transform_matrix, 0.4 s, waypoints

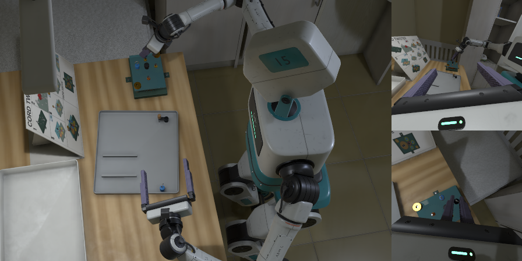R 475 -477 94, 40 -24 -88, -51 -86 0, 16. L 438 108 259, 2 -99 -10, -94 -6 33, 128. Base. Camera 491 847 1814, -9 -49 -87, -99 10 5
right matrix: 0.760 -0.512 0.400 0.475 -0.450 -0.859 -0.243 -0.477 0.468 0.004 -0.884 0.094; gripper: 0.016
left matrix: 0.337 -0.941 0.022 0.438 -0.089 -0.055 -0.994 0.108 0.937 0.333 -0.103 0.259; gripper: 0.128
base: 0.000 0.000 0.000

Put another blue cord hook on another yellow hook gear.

right matrix: 0.761 -0.512 0.399 0.475 -0.450 -0.859 -0.243 -0.477 0.468 0.005 -0.884 0.087; gripper: 0.000
left matrix: 0.337 -0.941 0.024 0.437 -0.089 -0.058 -0.994 0.108 0.937 0.333 -0.103 0.259
